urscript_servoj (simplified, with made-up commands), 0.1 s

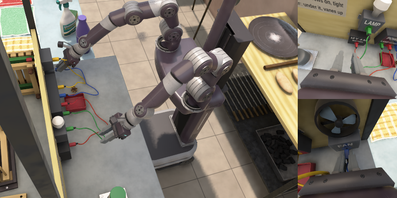R joints 6 19 72 44 46 5 130, 630 -234 73, 66 0 -75, -1 -100 0, 13. L joints 16 -14 63 87 90 12 78, 522 273 199, 71 -2 -71, -2 -100 1, 27. Torso joints 673. Base. Camera 669 806 1324, -29 -49 -82, -94 31 14
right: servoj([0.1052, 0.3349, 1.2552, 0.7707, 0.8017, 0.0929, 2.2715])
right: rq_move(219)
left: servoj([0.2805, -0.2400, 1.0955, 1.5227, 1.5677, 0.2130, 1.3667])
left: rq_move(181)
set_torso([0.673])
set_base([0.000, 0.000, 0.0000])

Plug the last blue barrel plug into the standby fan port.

right: servoj([0.1036, 0.3881, 1.2060, 0.7542, 0.7971, 0.0934, 2.2766])
right: rq_move(255)
left: servoj([0.2791, -0.2325, 1.0918, 1.5198, 1.5663, 0.2117, 1.3689])
set_base([0.000, 0.000, 0.0003])
